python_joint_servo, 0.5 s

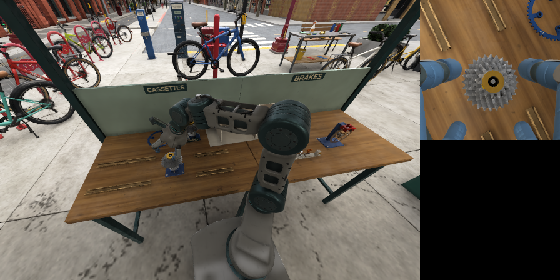R joints 36 -85 1 106 0 45 120, 487 236 235, 30 34 -89, 36 -90 -22, 90, tips 0 -54 157, 54 0 158, 0 55 158, -54 0 158. Torso joints 595. Base. Head -12 45. Camera 20 146 719, 69 -15 -71, -21 -98 0
arm.servo_j([0.635, -1.489, 0.021, 1.851, 0.006, 0.793, 2.086])
arm.gripper.move(0.090)
arm.move_thumb(0.000, -0.054, 0.157)
arm.move_index(0.054, 0.000, 0.158)
arm.move_middle(0.000, 0.055, 0.158)
arm.move_ring(-0.054, 0.000, 0.158)
torso.move(0.595)
base.move(0.000, 0.000, 0.000)
head.move(-0.211, 0.787)

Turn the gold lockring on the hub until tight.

arm.servo_j([0.782, -1.674, -0.233, 2.141, 0.032, 0.416, 2.190])
arm.move_index(0.055, 0.000, 0.158)
arm.move_ring(-0.055, 0.000, 0.158)
